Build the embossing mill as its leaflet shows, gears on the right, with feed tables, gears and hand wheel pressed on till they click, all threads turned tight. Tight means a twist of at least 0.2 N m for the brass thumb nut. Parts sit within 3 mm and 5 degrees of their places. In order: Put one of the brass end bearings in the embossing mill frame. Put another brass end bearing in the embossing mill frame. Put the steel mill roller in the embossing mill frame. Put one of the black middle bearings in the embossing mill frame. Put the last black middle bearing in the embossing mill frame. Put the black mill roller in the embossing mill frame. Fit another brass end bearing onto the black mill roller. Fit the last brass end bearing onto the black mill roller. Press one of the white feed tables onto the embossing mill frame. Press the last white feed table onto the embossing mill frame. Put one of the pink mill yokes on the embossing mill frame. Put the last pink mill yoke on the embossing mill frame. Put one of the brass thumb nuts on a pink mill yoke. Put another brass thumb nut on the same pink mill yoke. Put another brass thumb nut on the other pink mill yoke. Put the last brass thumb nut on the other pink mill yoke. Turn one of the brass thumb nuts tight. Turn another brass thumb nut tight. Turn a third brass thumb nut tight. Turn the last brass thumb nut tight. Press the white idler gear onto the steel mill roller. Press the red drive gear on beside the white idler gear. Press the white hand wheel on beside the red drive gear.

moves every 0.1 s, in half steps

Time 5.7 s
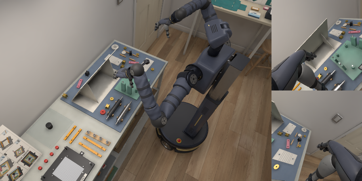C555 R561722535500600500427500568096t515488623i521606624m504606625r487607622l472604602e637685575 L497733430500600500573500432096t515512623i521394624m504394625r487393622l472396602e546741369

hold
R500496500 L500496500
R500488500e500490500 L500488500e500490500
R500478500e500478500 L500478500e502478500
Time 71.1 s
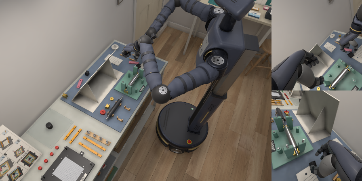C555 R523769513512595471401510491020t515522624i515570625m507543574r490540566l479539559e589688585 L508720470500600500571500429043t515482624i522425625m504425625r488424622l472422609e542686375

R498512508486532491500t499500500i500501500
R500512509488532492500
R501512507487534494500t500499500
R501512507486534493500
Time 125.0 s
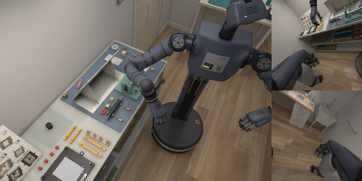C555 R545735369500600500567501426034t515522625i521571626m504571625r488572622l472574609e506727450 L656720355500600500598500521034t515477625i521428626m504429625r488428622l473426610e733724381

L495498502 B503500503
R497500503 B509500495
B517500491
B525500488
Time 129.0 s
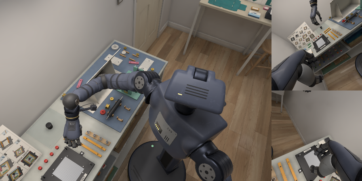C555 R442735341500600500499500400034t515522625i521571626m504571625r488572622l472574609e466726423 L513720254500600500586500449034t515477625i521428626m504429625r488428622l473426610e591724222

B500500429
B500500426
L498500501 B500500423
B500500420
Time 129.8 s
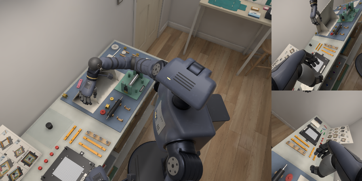C555 R452735400500600500453500412034t515522625i521571626m504571625r488572622l472574609e511726462 L476720291500600500553500415034t515477625i521428626m504429625r488428622l473426610e531724226

R501500501 B500499413
B499499413
B499499412
B500499412
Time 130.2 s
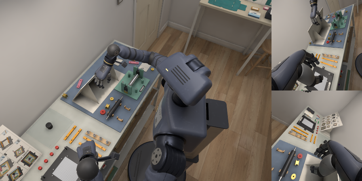C555 R469735428500600500432500427034t515522625i521571626m504571625r488572622l472574609e542726473 L464720317500600500529500404034t515477625i521428626m504429625r488428622l473426610e501724239

B500499414
B500499416
B500499417
B500499419
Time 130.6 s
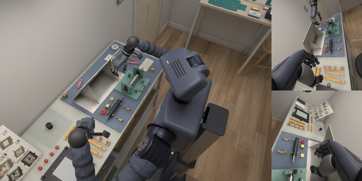C555 R492735451500600500416500446034t515522625i521571626m504571625r488572622l472574609e574726476 L459720344500600500505500400034t515477625i521428626m504429625r488428622l473426610e475724260

B499499423
B499499426
B500499428
B500499432
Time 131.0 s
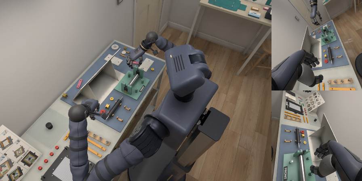C555 R516735465500600500406500466034t515522625i521571626m504571625r488572622l472574609e602726472 L461720368500600500483500402034t515477625i521428626m504429625r488428622l473426610e458724283

R498500500 B499499437
B499499441
B500499445
B500499450
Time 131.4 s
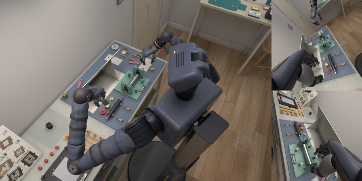C555 R537735472500600500402500482034t515522625i521571626m504571625r488572622l472574609e623726464 L466720386500600500466500406034t515477625i521428626m504429625r488428622l473426610e448724304

L500500498 B499499456
B499499461
B500499466
R498498499 B500499472
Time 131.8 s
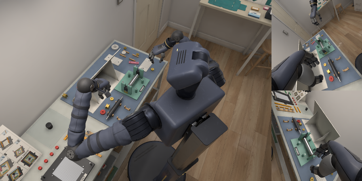C555 R549735475500600500400500492034t515522625i521571626m504571625r488572622l472574609e637726456 L470720396500600500457500410034t515477625i521428626m504429625r488428622l473426610e443724319

B499499478
B499499484
R499500498 L499500496 B500499489
R499500498
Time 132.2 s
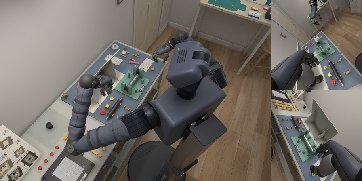C555 R556735476500600500400500498034t515522625i521571626m504571625r488572622l472574609e642726453 L473720401500600500452500412034t515477625i521428626m504429625r488428622l473426610e442724325

hold
L498500501
hold
hold
hold
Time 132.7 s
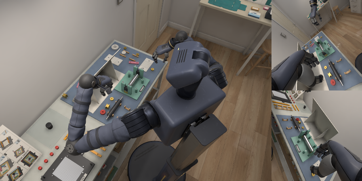C555 R556735476500600500400500498034t515522625i521571626m504571625r488572622l472574609e642726453 L472720401500600500452500412034t515477625i521428626m504429625r488428622l473426610e442724325

B500500500
R500506500 L500506500
R500516500e500516500 L500516500e500516500
R500528500e499530503 L500528500e499530503
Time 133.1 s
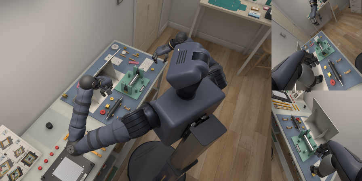C555 R556737476500600500400500498034t515522625i521571626m504571625r488572622l472574609e642728452 L472722401500600500452500412034t515477625i521428626m504429625r488428622l473426610e442725325

R500538500e499540503 L500538500e499540503
R500546500e501544497 L500546500e501544497
R500552500e503546495 L500552500e504548492
R500548500e501544497 L500548500e503544495
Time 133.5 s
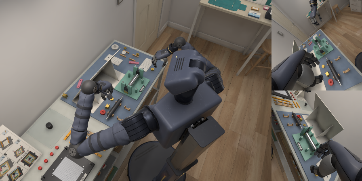C555 R556747476500600500400500498034t515522625i521571626m504571625r488572622l472574609e642737452 L472732401500600500452500412034t515477625i521428626m504429625r488428622l473426610e442735324

R500542500e500542500 L500542500e500542500
R500540500e500542500 L500540500e500542500
R500542500e500540500 L500542500e500542500
R500544500e502542499 L500542500e499542498
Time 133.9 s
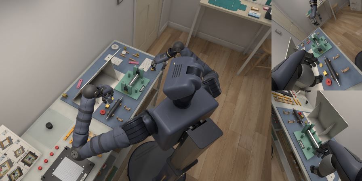C555 R556755476500600500400500498034t515522625i521571626m504571625r488572622l472574609e642746452 L472740401500600500452500412034t515477625i521428626m504429625r488428622l473426610e443744324

R502542499e500542500 L499544498e499542498
R502542499e500544500 L499542498e500544500
R500542500e500544500 L500542500e501544502
R500540500e498542501 L501540502e499542503
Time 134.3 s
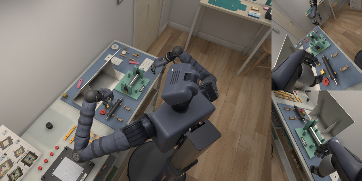C555 R556766476500600500400500498034t515522625i521571626m504571625r488572622l472574609e642755452 L472751401500600500452500412034t515477625i521428626m504429625r488428622l473426610e443753324

R500540500e500542500 L500542500e500540500
R500542500e500540500 L500542500e500540500
R500540500e501540502 L502538499e498540501
R500540500e501542502 L502538499e499542503
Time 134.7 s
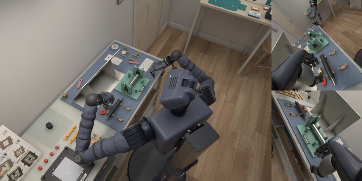C555 R556774476500600500400500498034t515522625i521571626m504571625r488572622l472574609e642764452 L472759401500600500452500412034t515477625i521428626m504429625r488428622l473426610e442762324

R500536500e499542503 L500538500e499542503
R500528500e497538505 L500530500e496536508
R500516500e497524503 L500516500e496522506
hold
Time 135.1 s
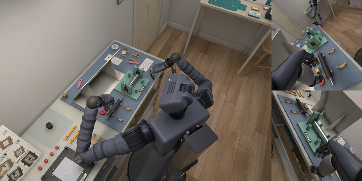C555 R556779476500600500400500498034t515522625i521571626m504571625r488572622l472574609e642771453 L472765401500600500452500412034t515477625i521428626m504429625r488428622l473426610e442769325

hold
hold
hold
L500502500
E495500
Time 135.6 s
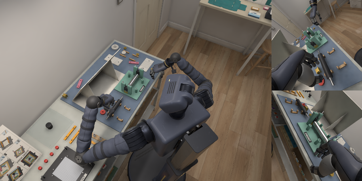C555 R556780476500600500400500498034t515522625i521571626m504571625r488572622l472574609e642771453 L472765401500600500452500412034t515477625i521428626m504429625r488428622l473426610e442769325

E474498
E442496
E408494
E385492
